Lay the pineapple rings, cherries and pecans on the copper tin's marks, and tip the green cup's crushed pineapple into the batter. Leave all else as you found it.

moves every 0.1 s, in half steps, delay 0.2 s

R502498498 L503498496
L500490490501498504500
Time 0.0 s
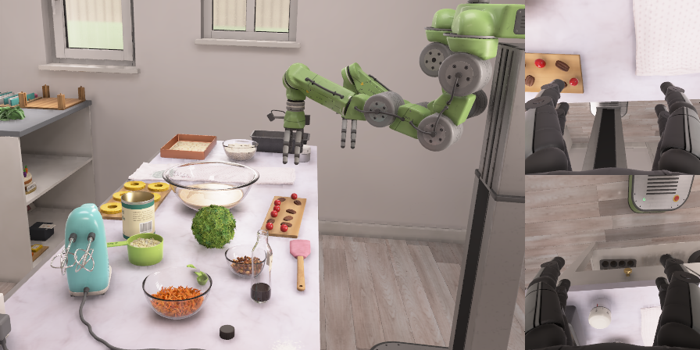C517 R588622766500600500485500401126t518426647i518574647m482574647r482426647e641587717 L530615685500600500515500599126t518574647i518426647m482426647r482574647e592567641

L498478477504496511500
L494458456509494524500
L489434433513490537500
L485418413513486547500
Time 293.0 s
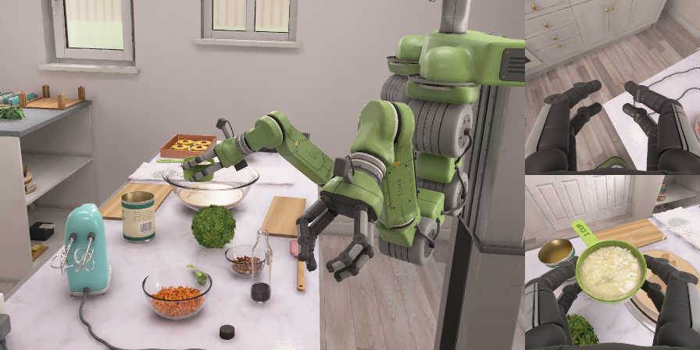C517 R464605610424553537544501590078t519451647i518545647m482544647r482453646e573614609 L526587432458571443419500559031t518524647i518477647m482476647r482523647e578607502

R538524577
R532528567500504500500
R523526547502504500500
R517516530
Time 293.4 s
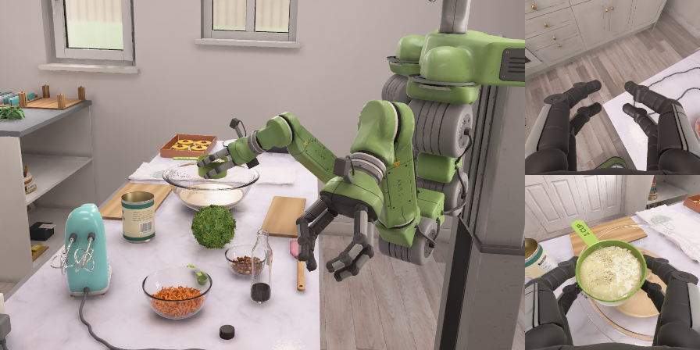C517 R472610626425553540547501588078t519451647i518545647m482544647r482453646e582619615 L526587432458571443419500559031t518524647i518477647m482476647r482523647e578607502

R509508514500502500500
hold
hold
hold
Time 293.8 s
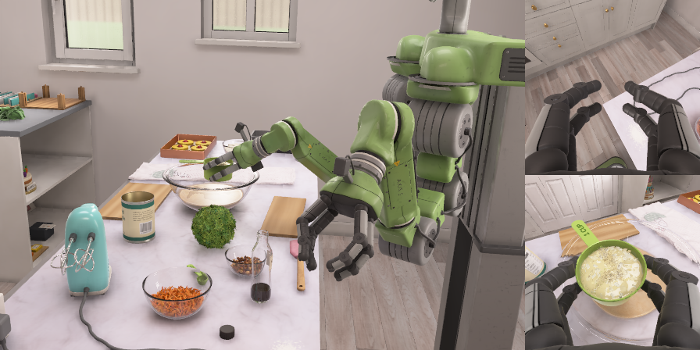C517 R474613630426553541549501587078t519451647i518545647m482544647r482453646e585620616 L526587432458571443419500559031t518524647i518477647m482476647r482523647e578607502

hold
hold
hold
R502496500498504498500
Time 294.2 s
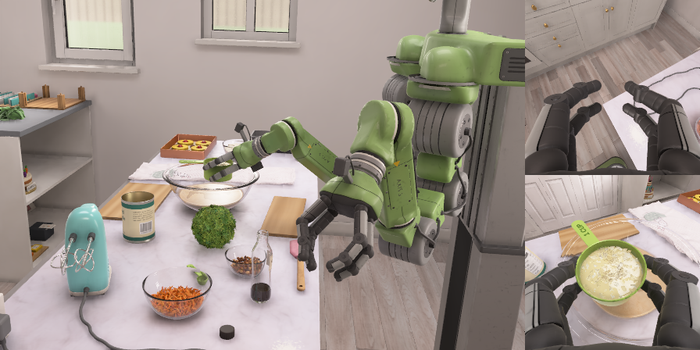C517 R474613630426553541549500587078t519451647i518545647m482544647r482453646e585620616 L526587432458571443419500559031t518524647i518477647m482476647r482523647e578607502

R498496500495508497500
R495494497487514495500
R491494494481520494500
R489492492477524493500
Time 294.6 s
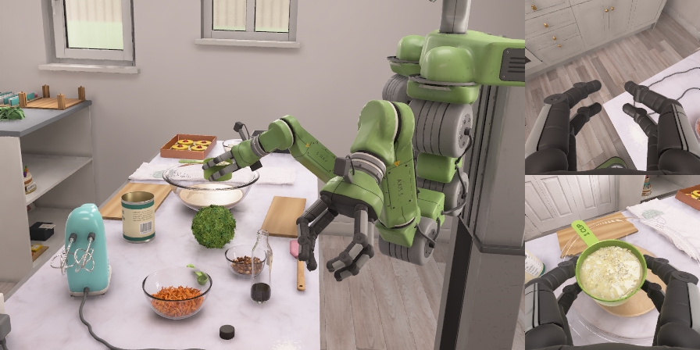C517 R473612630429557543554503584078t519451647i518545647m482544647r482453646e581618615 L526587432458571443419500559031t518524647i518477647m482476647r482523647e578607502

R487492491475528493500
R487492493473528493500
R487490495471528494500
R486490499470528496500
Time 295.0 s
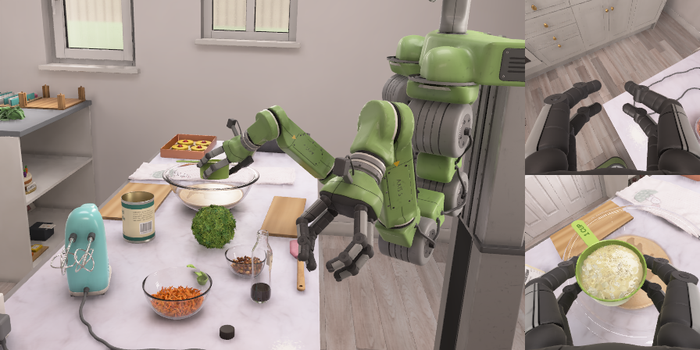C517 R470612628441568544569514571078t519451647i518545647m482544647r482453646e570612613 L526587432458571443419500559031t518524647i518477647m482476647r482523647e578607502

R485492501472528498500
R487494502471528500500
R487494502471528500500
R487494504471528502500
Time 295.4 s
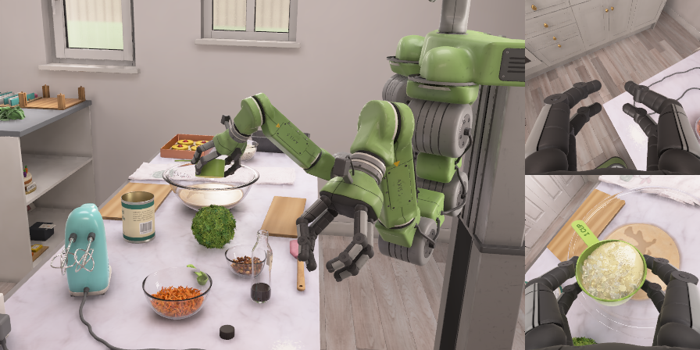C517 R467611628451577540582526551078t519451647i518545647m482544647r482453646e561606613 L526587432458571443419500559031t518524647i518477647m482476647r482523647e578607502

R487492506471526504500
R488494508472526507500
R488492510472528507500
R490494510472528509500
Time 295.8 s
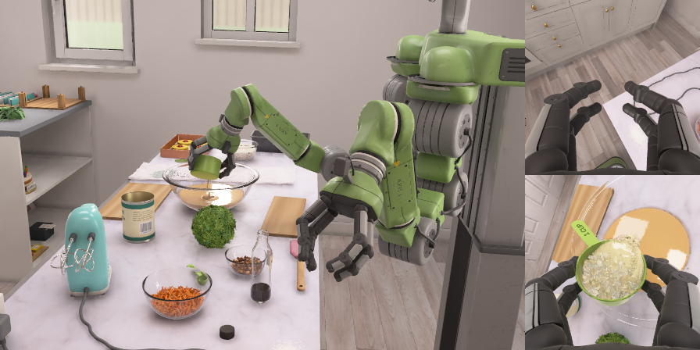C517 R464610628456584532589537527078t519451647i518545647m482544647r482453646e554602615 L526587432458571443419500559031t518524647i518477647m482476647r482523647e578607502

R490494510471528511500
R491494513473528511500
R493492513475526511500
R495494513475526513500
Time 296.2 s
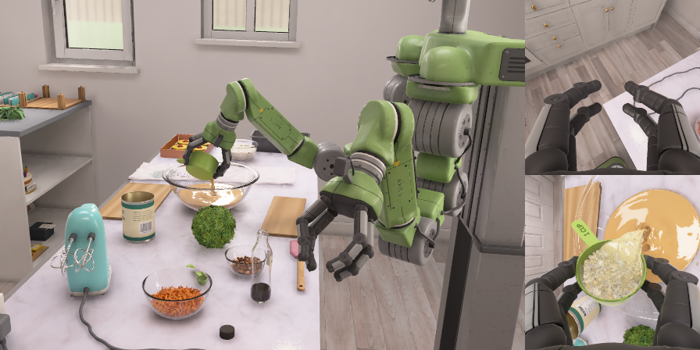C517 R461610630456586524589546499078t519451647i518545647m482544647r482453646e551601618 L526587432458571443419500559031t518524647i518477647m482476647r482523647e578607502

R495494513476528516500
R497494516476528518500
R497494516476528518500
R499496516478528518500
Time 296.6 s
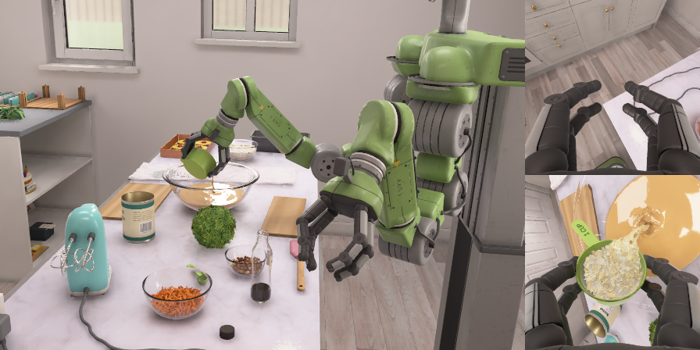C517 R459609633451585518581553473078t519451647i518545647m482544647r482453646e551603620 L526587432458571443419500559031t518524647i518477647m482476647r482523647e578607502

R501496516480528520500
R503496515482528521500
R504496513481528523500
R506496513483528523500
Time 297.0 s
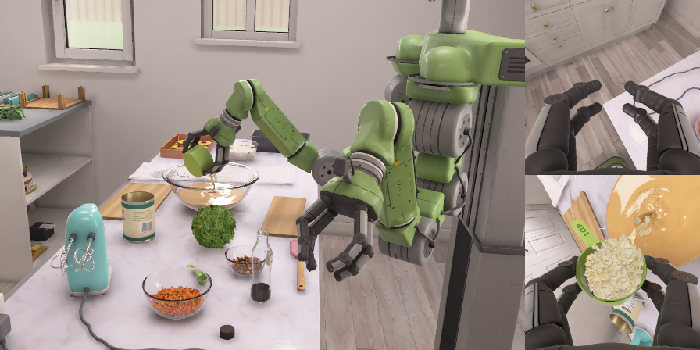C517 R458608636442580517565557450078t519451647i518545647m482544647r482453646e553608622 L526587432458571443419500559031t518524647i518477647m482476647r482523647e578607502

R507496516483528523500
R507496514485528526500
R507496514487528526500
R510498510487526526500
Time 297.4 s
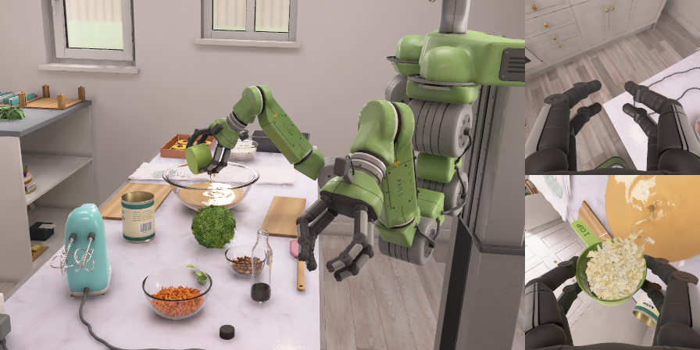C517 R459607639433571520542559431078t519451647i518545647m482544647r482453646e558615622 L526587432458571443419500559031t518524647i518477647m482476647r482523647e578607502

R510496510489526526500
R510498510491528527500
R513498509493528527500
R513498507492528529500
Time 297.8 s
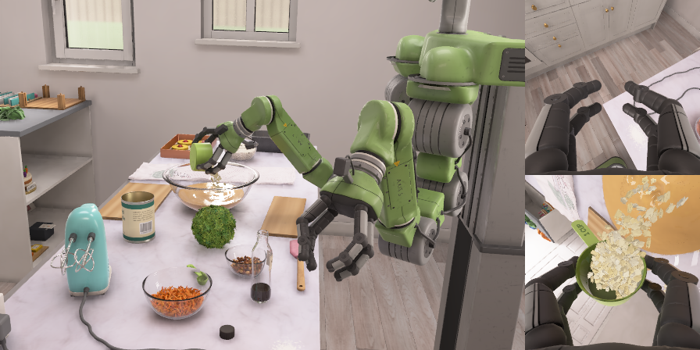C517 R460607641425559529516559421078t519451647i518545647m482544647r482453646e564621621 L526587432458571443419500559031t518524647i518477647m482476647r482523647e578607502

R513498507494528529500
R513498505496528530500
R513498505497528528500
R511498504499526526500
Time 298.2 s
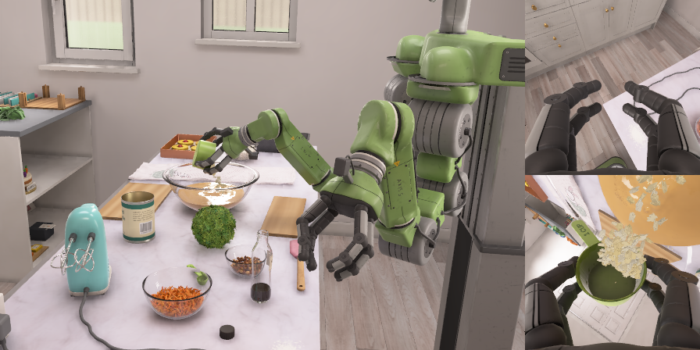C517 R462606643421545543487556418078t519451647i518545647m482544647r482453646e572626618 L526587432458571443419500559031t518524647i518477647m482476647r482523647e578607502

R510498502499524524500
R508498500500518518500
R508498502500510512500
hold
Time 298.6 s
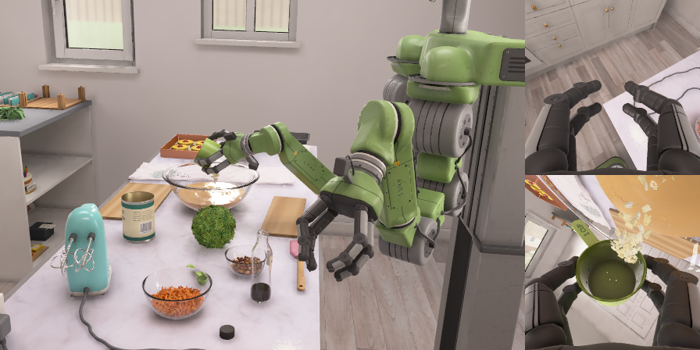C517 R464605643423532556464551422078t519451647i518545647m482544647r482453646e575629616 L526587432458571443419500559031t518524647i518477647m482476647r482523647e578607502

R504500503500502502500
hold
hold
R502498500
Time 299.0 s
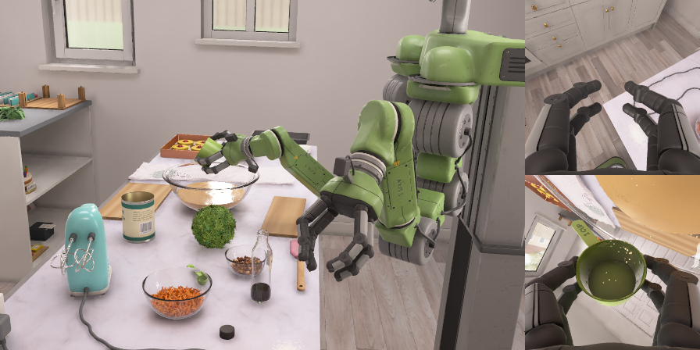C517 R465605643424530557461550423078t519451647i518545647m482544647r482453646e576629616 L526587432458571443419500559031t518524647i518477647m482476647r482523647e578607502

hold
hold
hold
R500500502499494494500
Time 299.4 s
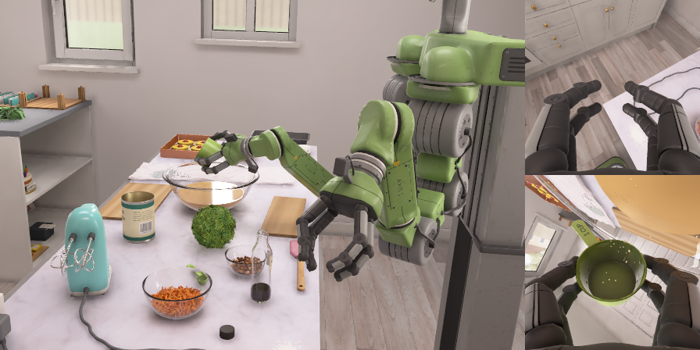C517 R465605643424530557461550423078t519451647i518545647m482544647r482453646e576629616 L526587432458571443419500559031t518524647i518477647m482476647r482523647e578607502

R496500501501486484500
R492500500502472472500
R488502498501462462500
R485500495505454452500
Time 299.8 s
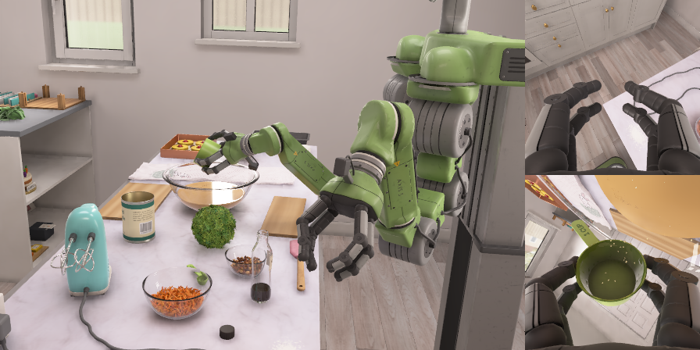C517 R463606643422538549476554420078t519451647i518545647m482544647r482453646e574628617 L526587432458571443419500559031t518524647i518477647m482476647r482523647e578607502

R484500491510450449500
R486500487516446448500
R489502482520446451500
R492500478526446452500
